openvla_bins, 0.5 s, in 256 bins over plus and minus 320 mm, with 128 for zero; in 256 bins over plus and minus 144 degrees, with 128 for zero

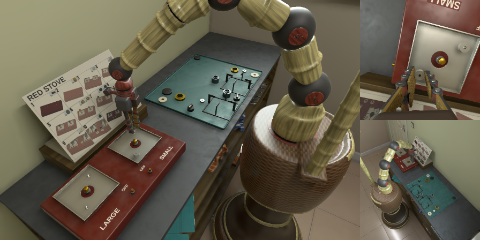R -201 28 1019, 2 74 67, -27 65 -71, 22. Base. Camera 816, -2 -74 -67

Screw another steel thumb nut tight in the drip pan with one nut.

128 131 131 128 128 128 21 128 128 128
